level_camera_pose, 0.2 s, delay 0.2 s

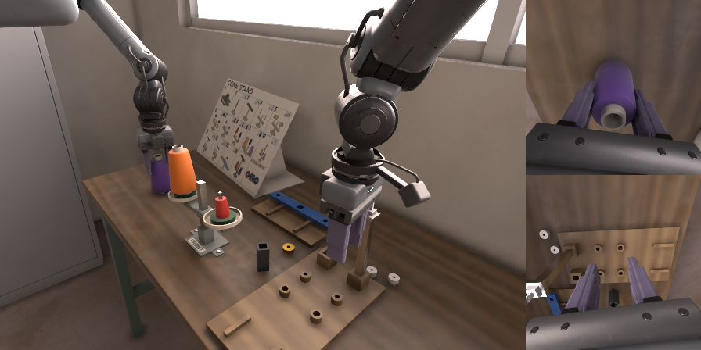R 129 339 421, 0 100 0, -65 0 -76, 40. L -306 451 913, -1 100 0, 91 1 42, 51. Base. Camera 528, 0 46 89, 100 -1 0
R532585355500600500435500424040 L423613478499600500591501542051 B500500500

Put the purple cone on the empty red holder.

L424610478499600500591501542040
